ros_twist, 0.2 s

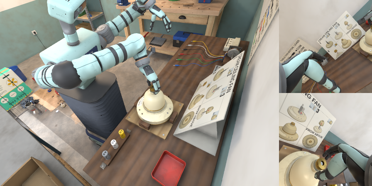R 570 -59 190, 0 0 -100, 80 -60 0, 47, tips 11 7 104, 20 66 105, 6 66 106. L 487 242 324, 0 0 -100, -100 0 0, 81, tips 13 10 103, 18 -89 104, 3 -90 105. Base. Camera 770 -466 646, -39 57 -72, 89 45 -13

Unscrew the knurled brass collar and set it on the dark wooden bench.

right_twist: {linear: {x: -0.008, y: 0.015, z: -0.002}, angular: {x: 0.00, y: 0.00, z: 0.00}}
right_gripper: {position: 0.041}
right_thumb: {thumb_x: 0.010, thumb_y: 0.020, thumb_z: 0.004}
right_index: {index_x: 0.000, index_y: 0.000, index_z: 0.000}
right_middle: {middle_x: 0.000, middle_y: 0.000, middle_z: 0.000}
left_twist: {linear: {x: 0.002, y: 0.003, z: -0.002}, angular: {x: 0.00, y: 0.00, z: 0.00}}
left_gripper: {position: 0.081}
left_thumb: {thumb_x: 0.000, thumb_y: 0.000, thumb_z: 0.000}
left_index: {index_x: 0.000, index_y: 0.000, index_z: 0.000}
left_middle: {middle_x: 0.000, middle_y: 0.000, middle_z: 0.000}
cmd_vel: {linear: {x: 0.000, y: 0.000}, angular: {z: 0.00}}
